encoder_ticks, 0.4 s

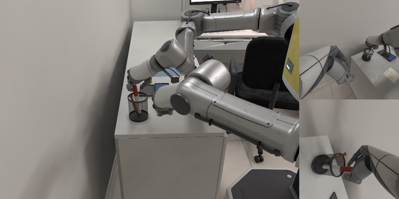R joints 79 35 -82 106 33 -94 56, 696 -72 125, 21 -56 -80, 94 35 0, 15, tips 15 29 134, 17 72 135, 7 48 69, -11 46 62. L joints 53 82 -47 110 -80 45 -141, 560 204 207, -14 -56 -82, -98 17 6, 15, tips 15 -29 134, 16 -74 135, 7 -46 80, -11 -44 71. Torso joints 576. Camera 577 900 645, 6 -86 -51, -100 -6 -2
2944,2445,1113,3252,2428,975,2690,15,15,29,134,17,72,135,7,48,69,-11,46,62,2645,2975,1508,3298,1141,2565,447,15,15,-29,134,16,-74,135,7,-46,80,-11,-44,71,576

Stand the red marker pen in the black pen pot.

2975,2436,1126,3259,2462,950,2690,16,15,28,134,16,73,135,6,48,77,-11,43,71,2642,2975,1506,3299,1139,2561,446,15,15,-28,134,17,-74,136,7,-47,80,-11,-43,71,579
